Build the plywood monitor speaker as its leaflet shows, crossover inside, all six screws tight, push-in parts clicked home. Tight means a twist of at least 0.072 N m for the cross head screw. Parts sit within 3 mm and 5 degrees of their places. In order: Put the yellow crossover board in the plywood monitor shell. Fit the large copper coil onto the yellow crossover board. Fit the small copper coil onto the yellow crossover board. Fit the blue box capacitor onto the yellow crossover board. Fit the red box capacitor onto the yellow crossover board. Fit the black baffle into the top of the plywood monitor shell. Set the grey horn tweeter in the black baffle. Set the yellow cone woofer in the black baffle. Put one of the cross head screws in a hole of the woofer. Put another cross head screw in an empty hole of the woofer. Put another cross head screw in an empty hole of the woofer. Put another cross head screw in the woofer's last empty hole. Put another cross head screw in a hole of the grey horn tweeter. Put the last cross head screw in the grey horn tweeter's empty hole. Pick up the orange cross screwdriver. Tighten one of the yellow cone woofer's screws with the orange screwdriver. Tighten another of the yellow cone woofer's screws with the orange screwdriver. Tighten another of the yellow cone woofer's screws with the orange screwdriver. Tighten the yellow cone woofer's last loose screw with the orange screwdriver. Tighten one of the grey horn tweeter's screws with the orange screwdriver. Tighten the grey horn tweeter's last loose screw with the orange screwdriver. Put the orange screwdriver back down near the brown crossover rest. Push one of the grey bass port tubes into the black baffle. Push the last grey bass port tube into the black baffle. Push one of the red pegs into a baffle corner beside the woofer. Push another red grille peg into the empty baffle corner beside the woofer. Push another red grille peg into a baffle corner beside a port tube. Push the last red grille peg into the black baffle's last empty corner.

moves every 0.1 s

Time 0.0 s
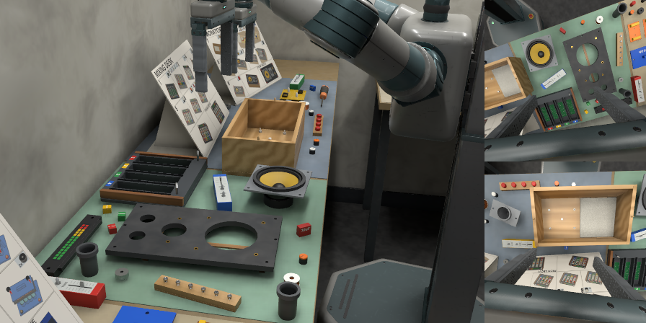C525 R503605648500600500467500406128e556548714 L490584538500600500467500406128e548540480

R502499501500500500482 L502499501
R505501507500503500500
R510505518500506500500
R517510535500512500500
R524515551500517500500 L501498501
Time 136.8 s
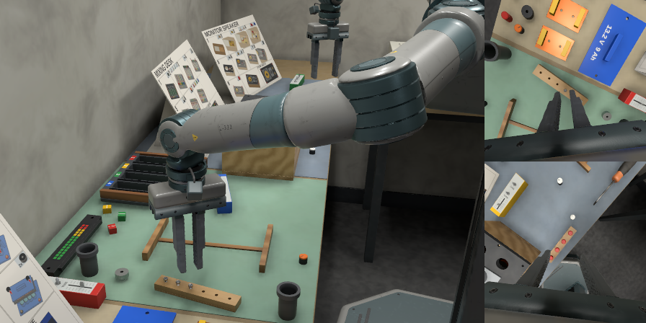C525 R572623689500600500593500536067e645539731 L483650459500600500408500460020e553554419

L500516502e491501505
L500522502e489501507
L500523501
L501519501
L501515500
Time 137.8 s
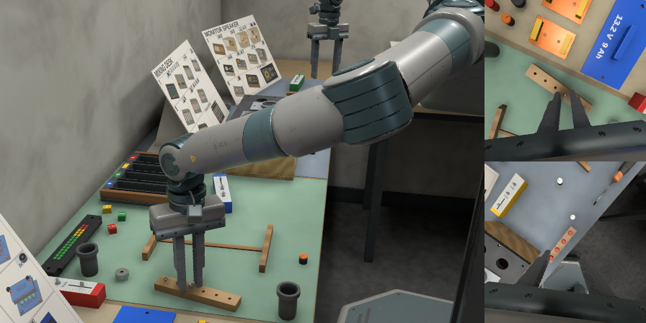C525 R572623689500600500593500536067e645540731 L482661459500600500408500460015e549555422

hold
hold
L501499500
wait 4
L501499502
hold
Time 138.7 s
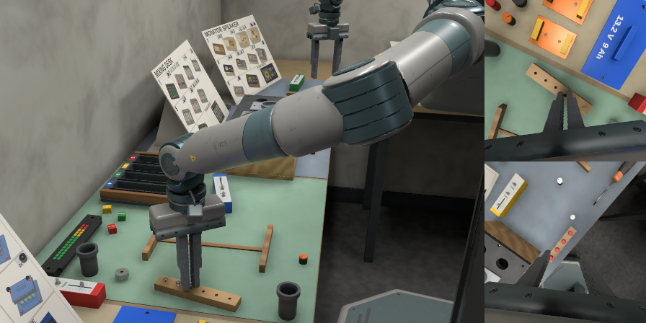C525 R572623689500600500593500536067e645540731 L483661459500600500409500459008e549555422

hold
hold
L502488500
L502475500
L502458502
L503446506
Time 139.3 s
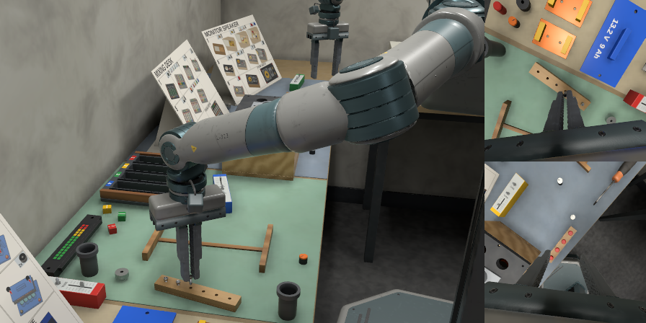C525 R572623689500600500593500536067e645540731 L483654460500600500409500459008e551554421

L503436515500499500500
L506433525500498500500
L508438541500497500500
L511448555500496499500e481487514
L512462567500495499500e469487522
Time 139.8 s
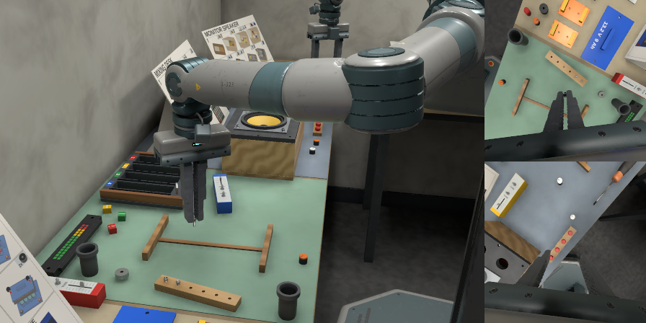C525 R572623689500600500593500536067e645540731 L484628473499600500410499456008e552550420

L514475573500495499500e463487528
L514487577500494499500e460488532
L515494578500494500500e456489540
L515498579501494500500e455490545
L515498579501494500500
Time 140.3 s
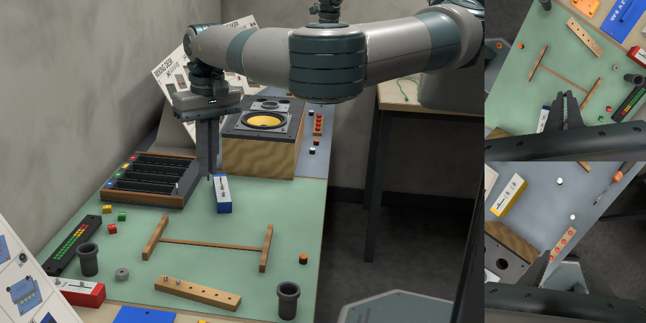C525 R572623689500600500593500536067e645540731 L489622505499600499414499448008e534544434

L515498578501494500500
L515499578501494500500
L515499579501494500500e460495561
L515500579501494500500e462494568
L515500578501494500500e466494571
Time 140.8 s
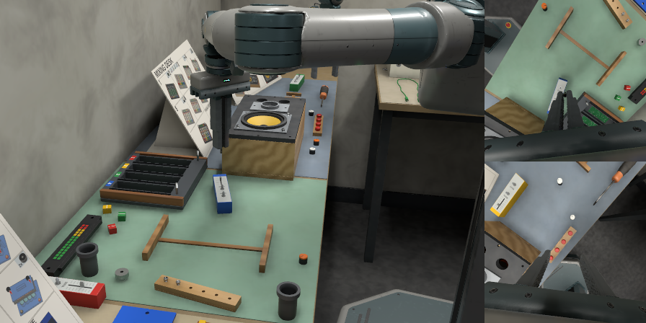C525 R572623689500600500593500536067e645540731 L494622540500600499420499441008e515542459

L515499578501494500500e471495571
L515499578501494500500e475497574
L515498578501494500500e479500577
L514499578501495500500e484499577
L514499578501495500500
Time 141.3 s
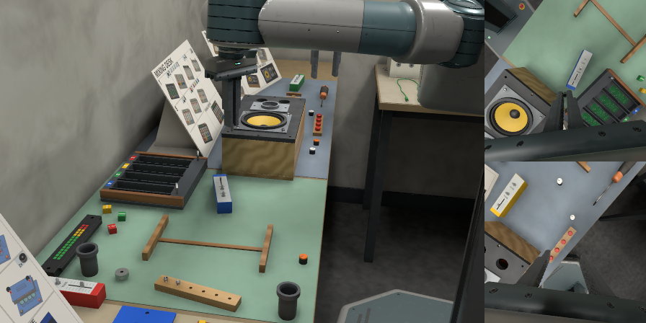C525 R572623689500600500593500536067e645540731 L498622571500600499425499434008e504540491

L514500578501494500500
L515499577501494500500
L515500577501494501500e504503577
L514502576501494501500e509503578
L513505573501494501500
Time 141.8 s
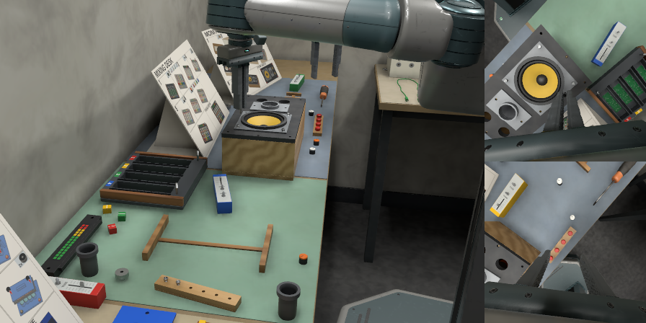C525 R572623690500600500593500536067e645540731 L504622608500600499431500427008e502540525

L512508567501495501500
L510512552502496501500
L506514534
L503511516
hold
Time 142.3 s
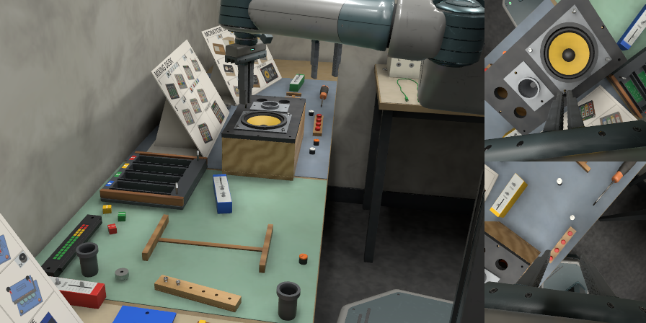C525 R572623690500600500593500536067e645540731 L507627630500600500435500424008e507545545

L500501500500500500500
L500499499
hold
hold
L500500498
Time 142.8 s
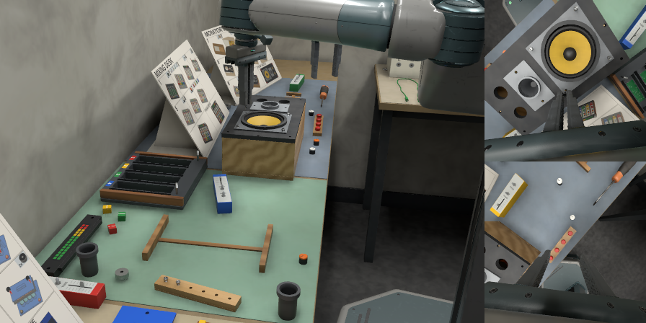C525 R572623690499600500593500536067e645540731 L507628631500600500435500424008e507546546

L500501497
L500504497
L500506498
L501508499
L501508499
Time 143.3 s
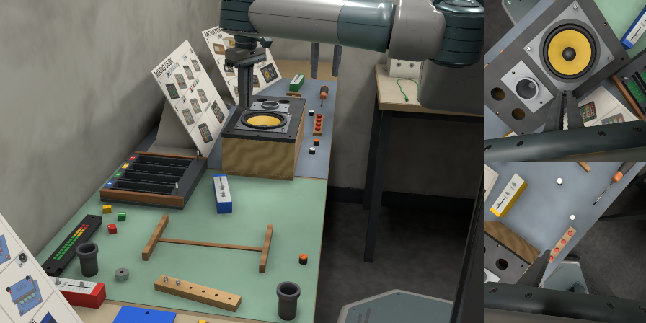C525 R572623689499600500593500536067e645540731 L507630630500600500435500424008e507547546

hold
hold
hold
L501501498
L501497498
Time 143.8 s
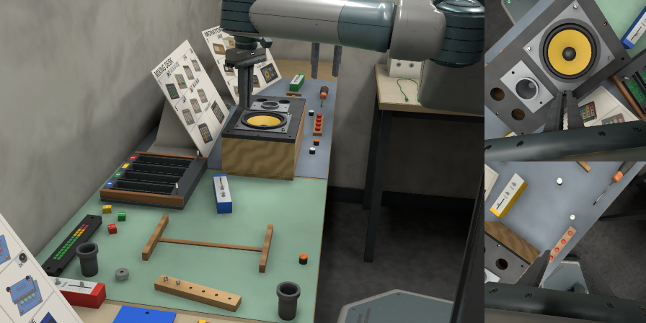C525 R572623689499600500593500536067e645540731 L507630630500600500435500424008e507547546

hold
L501497497
L501499497
L501501498
L501502498
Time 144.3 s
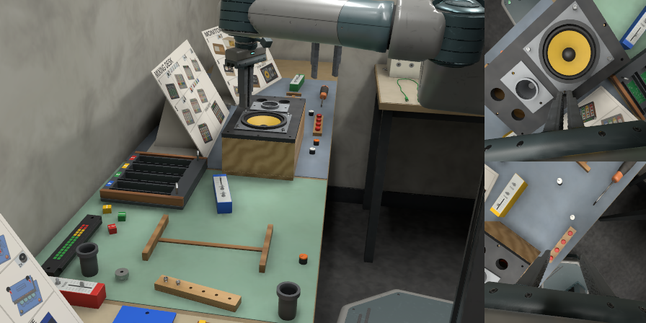C525 R572623689499600500593500536067e645540731 L507630630500600500435500424008e507547546

hold
L501500499
hold
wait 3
L500499497
hold
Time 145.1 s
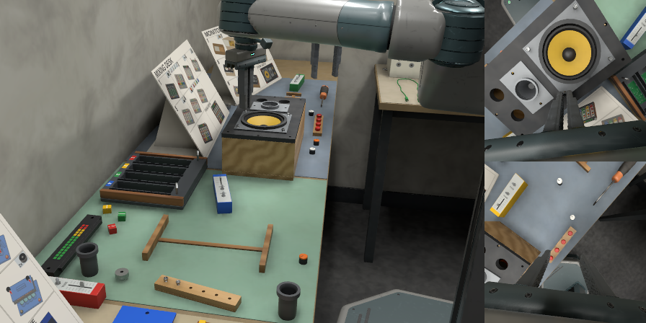C525 R572623689499600500593500536067e645540731 L507630630500600500435500424008e507548546

hold
hold
hold
L501502499
L501504499e501502502
Le501501502
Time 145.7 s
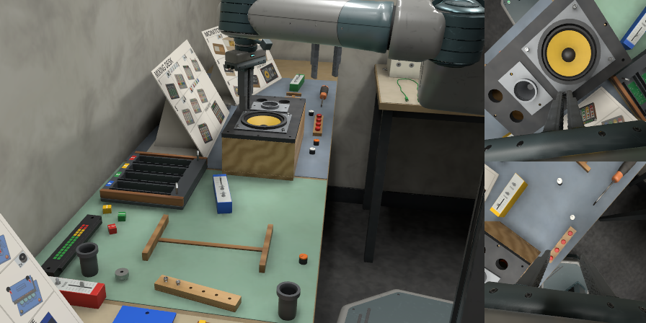C525 R572623689500600500593500536067e645540731 L507631629500600500435500424008e507548545

hold
hold
hold
L501503499
L501506499500503500500
L501506498500521500500
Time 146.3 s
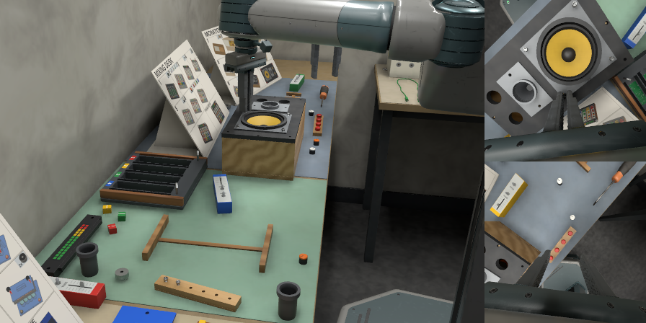C525 R572623689499600500593500536067e645540731 L507633629500600500434500425008e507548546

L500503498500542500500
L500501498500558500500e500505500
L500501498500564500500
L500501498500566500500e500502501
L499501498500566501500
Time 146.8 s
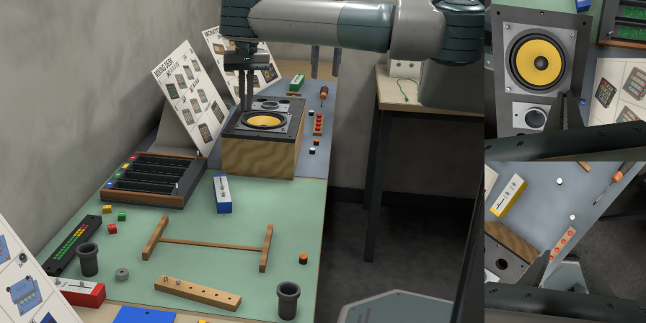C525 R572623689499600500593500536067e645539731 L507633630500600500400500491008e507550545

L499501497500566501500
L498501497500566501500e500504502
L498501498500566500500
L498501498500566501500e500501502
L498501498500565501500
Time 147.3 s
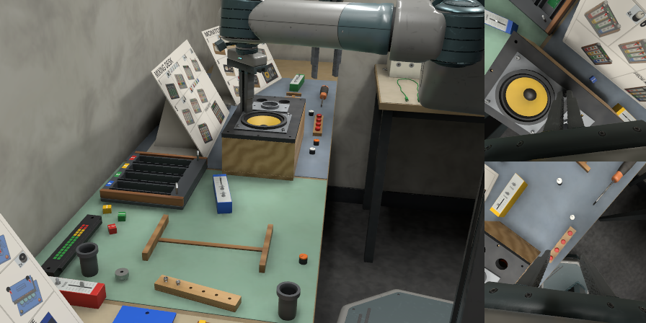C525 R572623689499600500593500536067e645540731 L508633629501600500446500584008e507551545

L497501498500565501500
L497501498500566501500e500502501
L497501499501566501500
L497501499501566501500
L497500499501562501500e500502501
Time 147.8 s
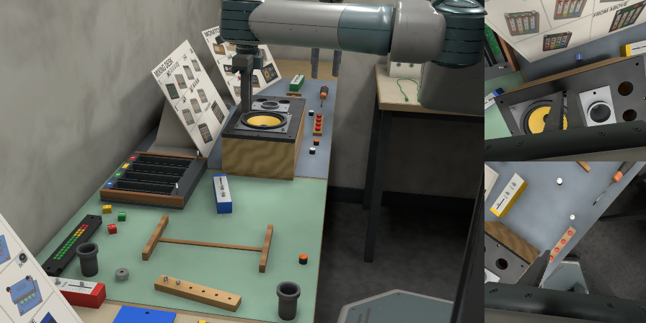C525 R572623689499600500593500536067e645540731 L508633629501600500539500592008e506551545

L497498500501544501500
L497496500501523501500
hold
hold
hold
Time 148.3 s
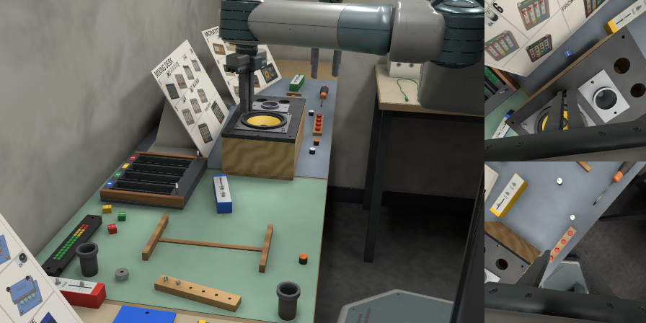C525 R572623689500600500593500536067e645540731 L508633629501600499564500577008e506551545

L497495500501500501510
L497495500501500501505
L498496500
hold
L501498498
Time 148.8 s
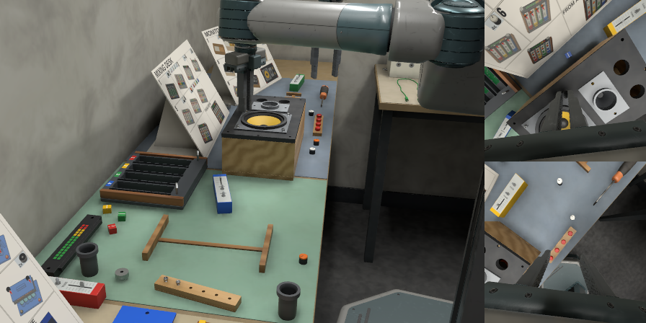C525 R572623690500600500593500536067e645540731 L507632629500600500564500577013e506551545

L501489496
L499480491500499500500
L495478473500497500500
L491483453500495500500e488487458
L487491436500494500500
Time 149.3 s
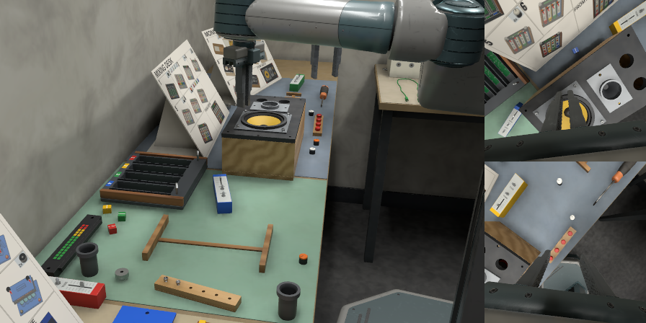C525 R572623690499600500593501536067e645540731 L505626619500600500561500579013e504547537

L485497428500493500507
L485503424500493500500
L485506424500492499500e495500429
L486507424499492499500e499500428
L485506424499492499500
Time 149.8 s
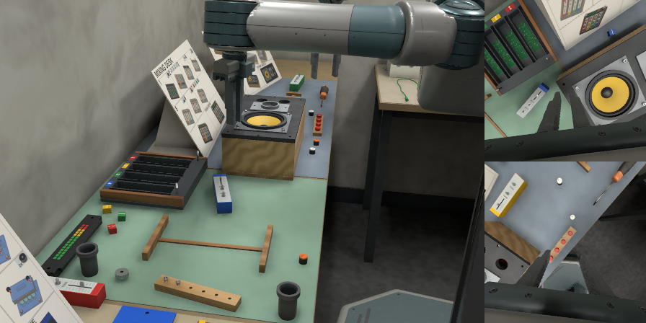C525 R572623689499600500593500536067e645540731 L499627587500600501552500585020e501545506

L485506424499492500500
L485508423499493500500
L485508424499493500500
L485508424500493500500e520503432
Re496500500 L485507424500492500500e524502436
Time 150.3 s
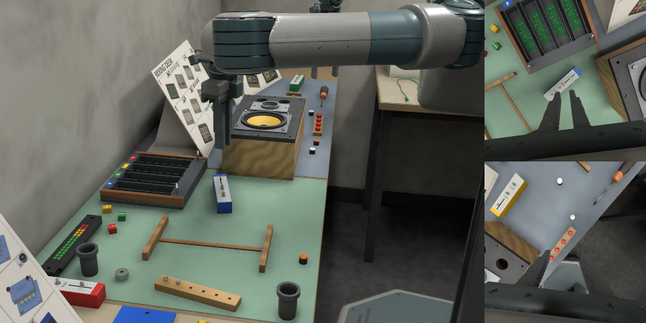C525 R572623689499600500593500536067e645540731 L494631558500600500544500590020e508548475

L485507424500492500500e527502436
L485506425499492500500
L485508424499492500500
L485507425499492500500
L485507424499493500500
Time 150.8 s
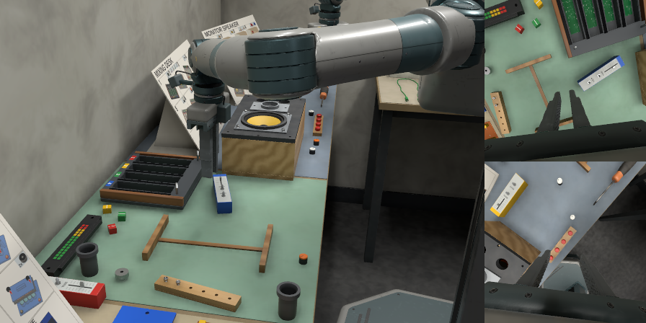C525 R572623689499600500593500536067e645541731 L487634522500600500531500595020e522549448

L485507424500493500500e535503456
L485507425500492500500e535501460
L485507425500492500500
L486508426499492500500
L486510425499493500500
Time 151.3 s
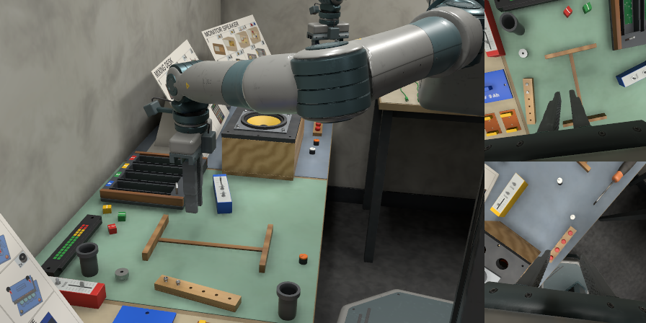C525 R572623689500600500593500536067e645540731 L481638489500600501520499598020e538551430

L486513427499493500500
L486518431500493501500
L488522440499494501500
L492524456499495501500
L496524474
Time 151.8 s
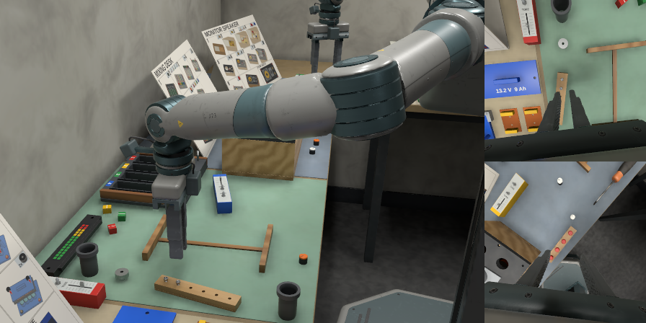C525 R572623689499600500593500536067e645540731 L477647463500600500511500599020e547554423

L498516488e497501502
hold
hold
L501499500
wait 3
L501499501
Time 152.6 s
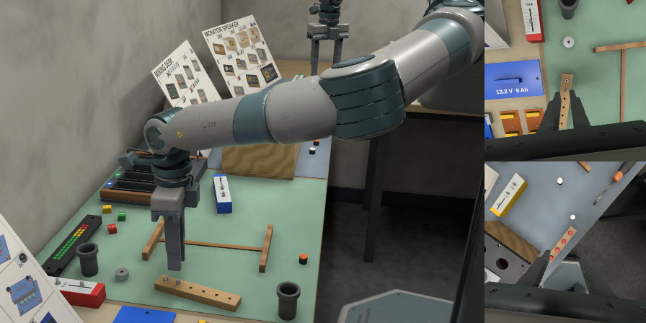C525 R572623689500600500593500536067e645540731 L476650461500600500511500599020e547554423

L501499502
hold
hold
hold
L502507500
L502515500
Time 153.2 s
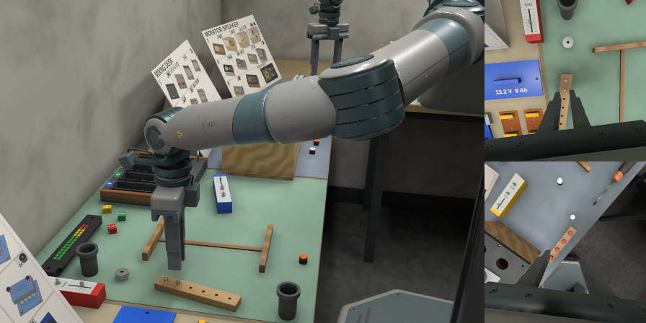C525 R572623689500600500593500536067e645540731 L476650462500600500511500599020e547554423

L502522499
L502523499
L502520500
L502515500
L501508500
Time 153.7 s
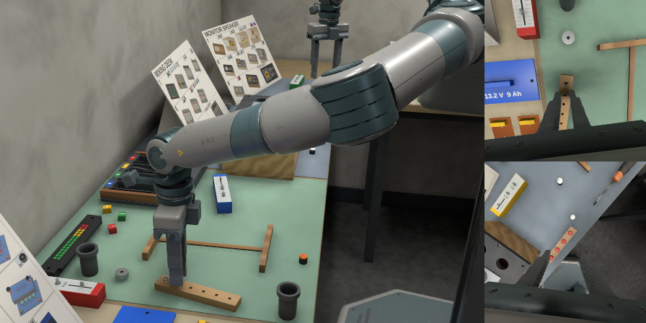C525 R572623689500600500593500536067e645540731 L477660462500600500511500599020e545557425

hold
hold
hold
L501499500500500500480
hold
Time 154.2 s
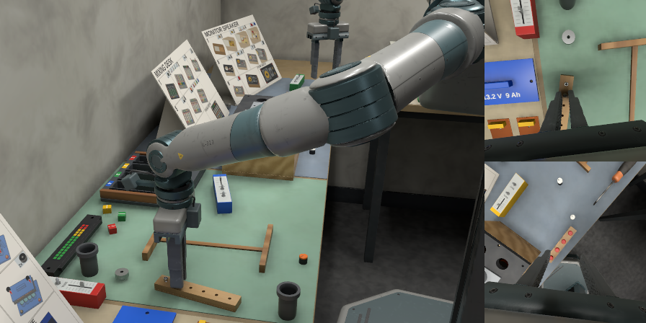C525 R572623689500600500593500536067e645540731 L477661462500600500511500599015e545557425

hold
hold
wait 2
L501488500
L501475501
L501458502
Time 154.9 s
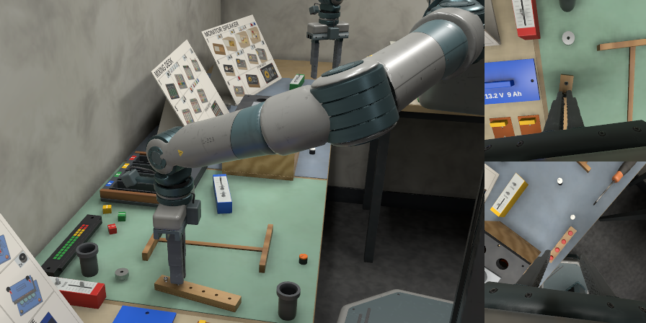C525 R572623689500600500593500536067e645540731 L477658462500600500511500599007e546556424

L502446506
L504436515500499500500
Re499500500 L507432526e500484499
L511437541500498499500
L514447554500498499500
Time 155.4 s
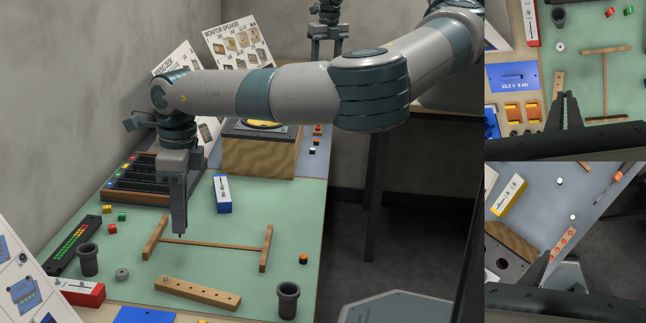C525 R572623689500600500593500536067e645540731 L478635468499600500510500599007e548550422

L517462566500497499500
L518476573500497499500
L519487576500496499500e464490532
L520494578
L520497578501497500500
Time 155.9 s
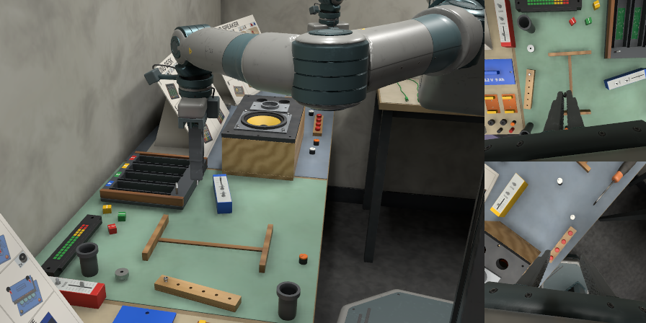C525 R572623689500600500593500536067e645540731 L483622497500600499505501600007e535546433

L520499578501497500500
L519499578501496500500e460493551
L519499579501496500500
L520499579501496500500
L520499578501497500500
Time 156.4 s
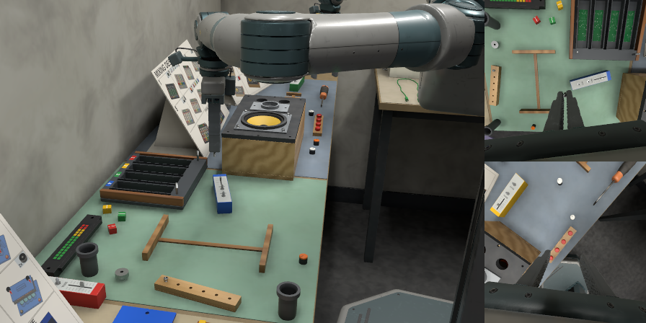C525 R572623689500600500593500536067e645540731 L491622535500600499499501600007e518544454

L520499577501497500500e468497568
L519499577501497500500e472497570
L519499578501496500500e476497573
L519500578e480499576
L519499578501497500500
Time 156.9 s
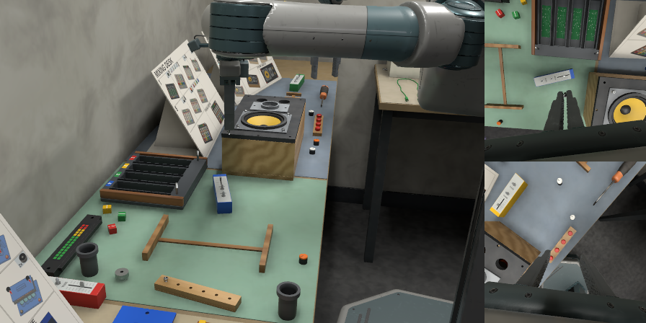C525 R572623689500600500593500536067e645540731 L498622569500600500494500600007e505542485

L519499577501497500500
L520500577501496500500
L519499577501496500500e500501580
L519499577501496501500
L519499577501497501500
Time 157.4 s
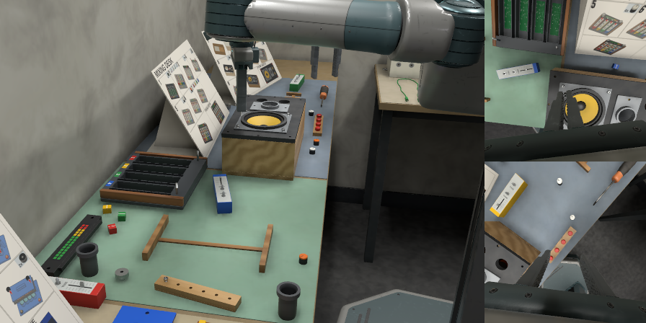C525 R572623689500600500593500536067e645540731 L504622600501600499489501599007e502543519

L520500576501497501500
L519502576501497500500e520505578
L518504573501497501500
L516508567501497501500
L513512551
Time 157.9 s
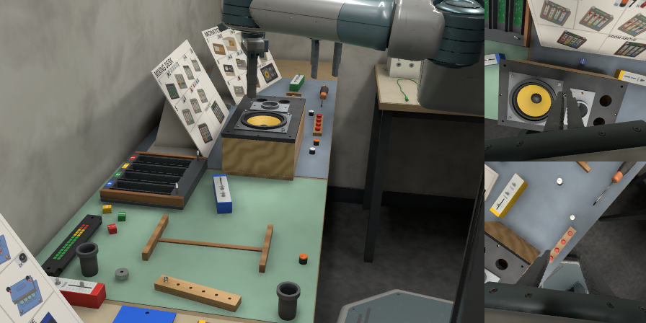C525 R572623690500600500593500536067e645540731 L512623636500600499484501599007e509545552

L508515534501498501500
L503511516
hold
L501501500501500500500
hold
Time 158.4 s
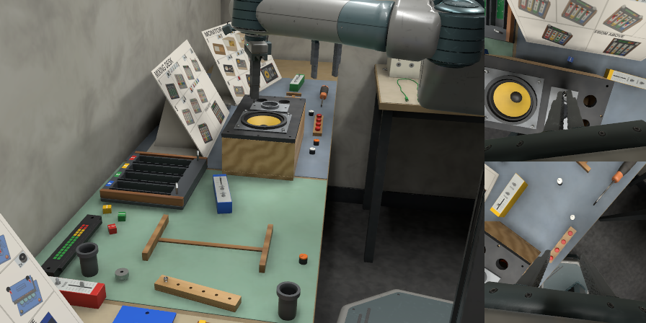C525 R572623689500600500593500536067e645540731 L514628645500600499482500598007e513549561

L501499499
hold
hold
L500499497
hold
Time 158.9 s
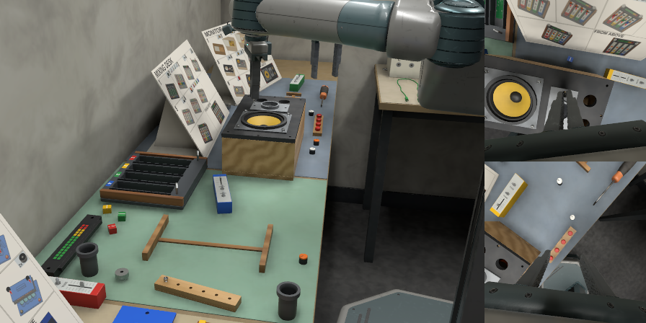C525 R572623690499600500593500536067e645540731 L514628645500600500483500598007e513549561

L500498497
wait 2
L501499498
hold
L501500498
L502501498
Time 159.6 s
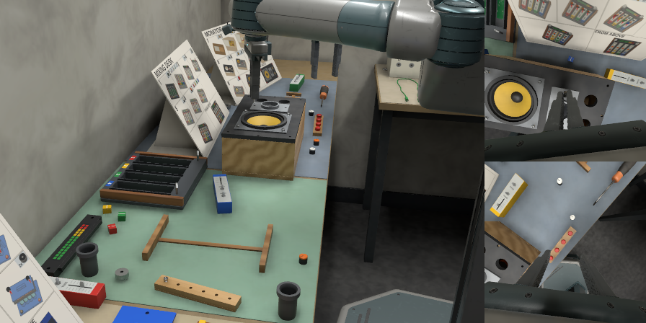C525 R572623689499600500593500536067e645540731 L514628645500600500483500598007e513549560

L503503498
L502505498
L501507499
L501508499
L501506499
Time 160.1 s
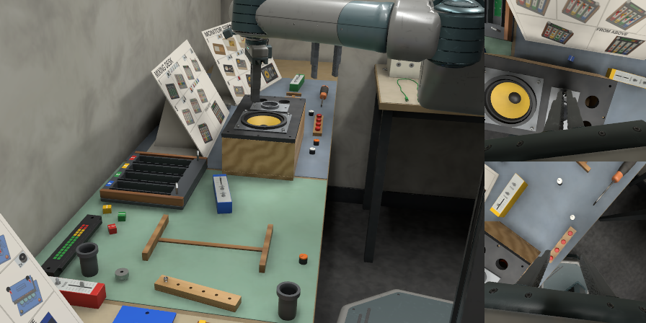C525 R572623689499600500593500536067e645540731 L514631645500600500483500598007e513550560

hold
hold
L500500498
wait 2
L501499499
hold
L502499499
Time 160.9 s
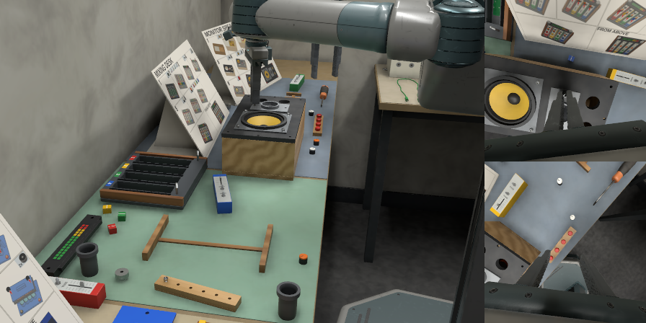C525 R572623689499600500593500536067e645540731 L514631645500600500483500598007e513551560

hold
hold
L501503499
L501506499500503500500
L501506499500519500500e502505504
L502503499500538500500e501501501
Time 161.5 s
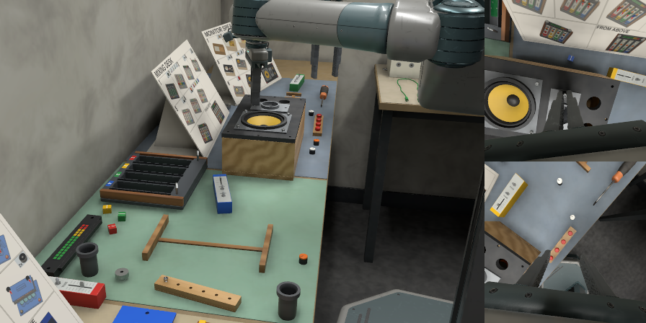C525 R572623689499600500593500536067e645540731 L514633645500600500488500599007e513552560

L501502499500552500500
L501501499500554500500
L501499500500539499500
L501497500500521499500
hold
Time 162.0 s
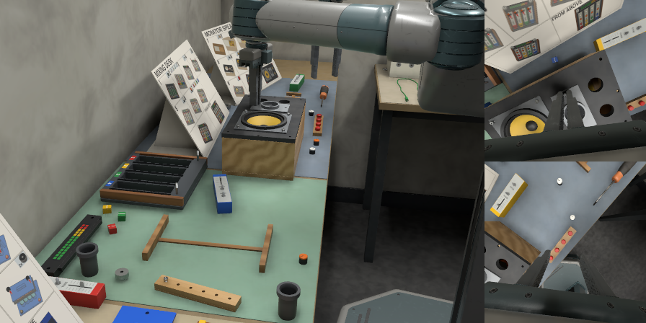C525 R572623689499600500593500536067e645541731 L514633644500600499548501588007e513552560

L502496500501502500500
hold
hold
hold
L502496500501500500510
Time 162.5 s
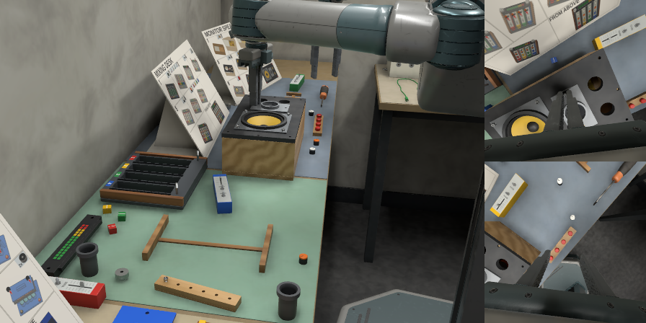C525 R572623689500600500593500536067e645541731 L514633644500600499550501587007e513552560

L502496500501500500506
hold
hold
L499494497
L498483494
